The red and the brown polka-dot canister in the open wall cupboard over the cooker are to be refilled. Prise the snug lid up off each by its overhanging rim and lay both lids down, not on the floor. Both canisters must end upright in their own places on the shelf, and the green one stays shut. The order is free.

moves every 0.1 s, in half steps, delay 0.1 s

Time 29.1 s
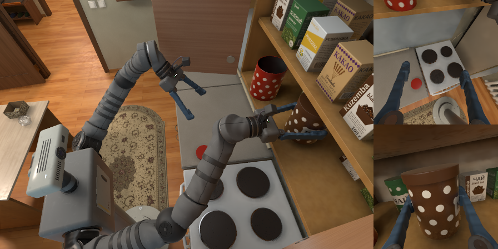C553 R587628342599500513513500401103e477673279 L501653381563573474463499407124e416664438

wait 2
R486498499
R469498497
R447496495500502500500 L500502500501500502500
R428496494e509502454
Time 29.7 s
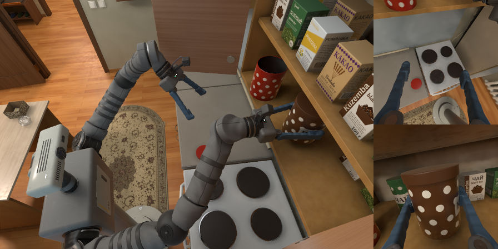C553 R584628342599499513513500401103e478673277 L501653381563573474463499407124e416664438

R407494496
R389490497 L500502500
R376486500501498502500 L500502497501502502500
R370488505501494502500 L502504496
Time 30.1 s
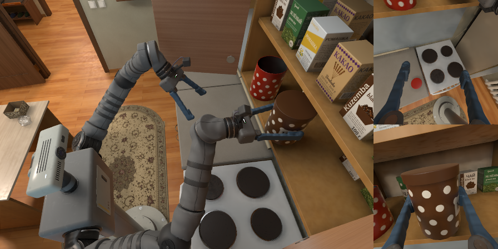C553 R567627341599499513513500401103e480674268 L502653381563574475463499407124e417664437

R367500510500492503500 L502504496
R371518512498490501500 L503504497501502502500
R386536515498486501500e507514471 L503504497
R407554516498484501500e510524468 L503504495500502503500
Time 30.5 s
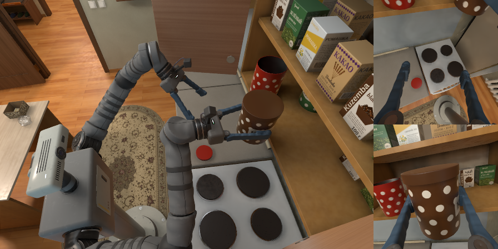C553 R545627343598499518518500402103e480675263 L502654381562574474462500407124e417664437

R427574518501480502500e515538462 L504506492500502503500
R444596523501476502500 L503506495501502502500
R459616528500470503500 L503506495501502502500
R470626532498466501500 L503504495501502502500
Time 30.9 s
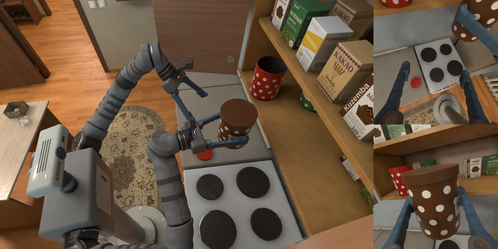C553 R532640346595499530530500405103e483681256 L502655380560575474461499408124e418664436

R471626544498462501500 L503502495501502502500
R471622557498462501500 L503502495501502502500
R466616572498462501500 L502504496501502502500
R462608580500462500500 L502504496
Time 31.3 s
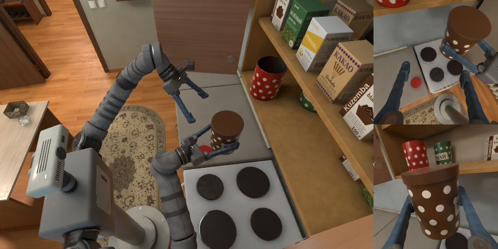C553 R527662354587500550550500413103e486695248 L503655379559576474460500408124e419663435

R459600585500464500500 L503502497500502500500
R459592585500464500500 L503502497500502500500
R462578577500470500500
R469562564500476500500 L500502497
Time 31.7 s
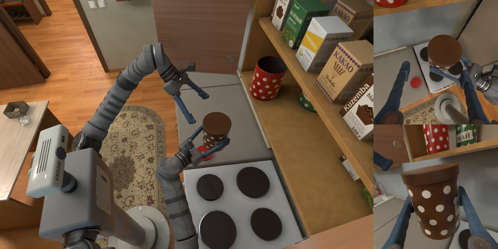C553 R520679368574500567567500426103e487707248 L504656378559576473459500409124e420664435

R480536539500484500500
L499500498
R497504505
hold
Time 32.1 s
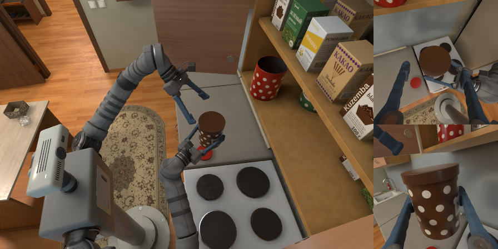C553 R517685375568500573573500432103e487713250 L504656378559576473459500409124e420664435

hold
L512510496
L525520490
L541534484
L549542481
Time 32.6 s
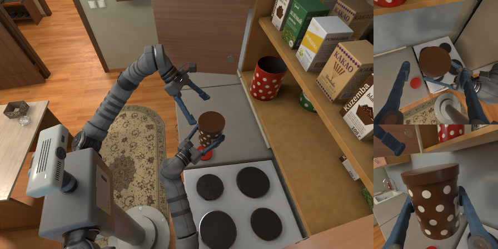C553 R517685375568500573573500432103e487713250 L505657377559576473459500409124e421664434

L546544483
L540542483
L533536486
L527530489500500500500
